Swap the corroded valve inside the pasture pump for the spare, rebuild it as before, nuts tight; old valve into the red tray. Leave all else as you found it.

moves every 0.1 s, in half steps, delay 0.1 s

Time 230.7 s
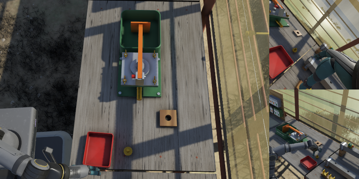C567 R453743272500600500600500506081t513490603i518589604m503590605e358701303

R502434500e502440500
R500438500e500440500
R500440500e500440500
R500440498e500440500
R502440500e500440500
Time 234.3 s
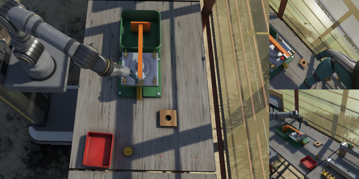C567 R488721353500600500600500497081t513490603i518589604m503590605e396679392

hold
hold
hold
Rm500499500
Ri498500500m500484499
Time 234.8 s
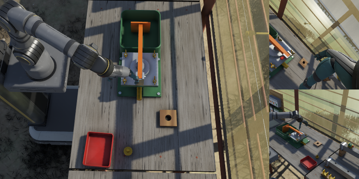C567 R488721352500600500600500497081t513490603i518589604m503590605e396679392

Ri496500500m500463488
Ri496500500m501453468
Ri497500500m502465463
hold
hold
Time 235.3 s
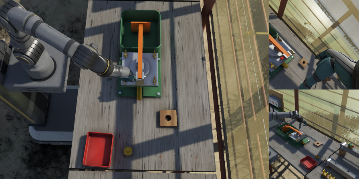C567 R488721352500600500600500497061t513490603i513589604m505538572e396679392

Rm500499494
Rm500500496
R502504502500506500500t500506501i500495501
R504512507500514500500t500511501i500489501
R507522515500526500500t500512501i500488501m500500499
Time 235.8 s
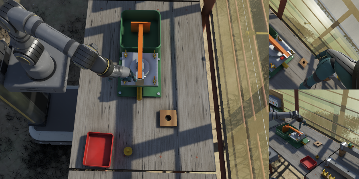C567 R488722353500600500600500495052t513495604i513583605m505536563e395679392

R508530521500538500500t500512500i500487500
R510536527500546500500t500512500i500487500
R512540528500550500500t500502500i500498500
R512542530500552500500t500513499i500488499m500500499
R512542530500554500500t500502500i500497500m500501500
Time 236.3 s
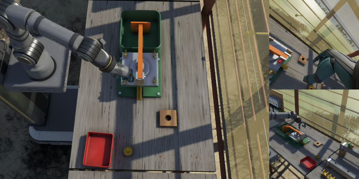C567 R489728357500600500596500470033t513507605i513569605m505536562e393679394

R512542530500556498500t500503500m500500501
R512544530500556498500t500508499i500492499m500500499
R512544530500554498500t500501500i500501500m500499500
R512544530500554500500
R512542530500554500500m500500501
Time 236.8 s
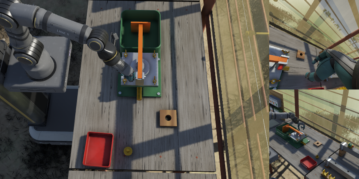C567 R491737363500600500577500436023t513515604i513564605m505536562e394679396

R512542530500556500500
R512542530500556500500
R512544528500556500500
R512544528500556498500
R512544528498554498500
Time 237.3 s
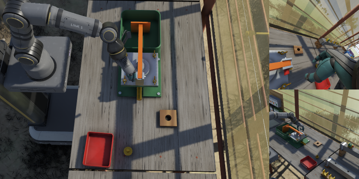C567 R493745369500600501549501413025t513513605i513565605m505536563e402680397

R512544528498554500500
R512544530500554500500
R512544530500554500500
R512542528500554500500
R510542527500548500500
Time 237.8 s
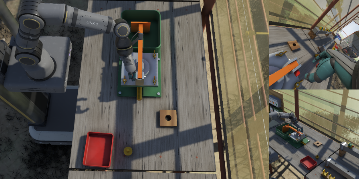C567 R496754375500600500516500401025t513513605i513565605m505536563e414685399

R508540521500540500500
R505532513500526500500
hold
R501510504500506500500
hold
